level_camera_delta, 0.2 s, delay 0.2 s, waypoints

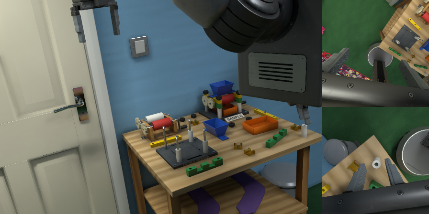R 510 533 1150, 25 97 0, -1 0 -100, 42. L -189 93 927, 0 100 0, 71 0 70, 110. Base. Camera 611, -4 34 94, 99 12 0

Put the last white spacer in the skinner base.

R495520500500500501500 L500500501 B500500500
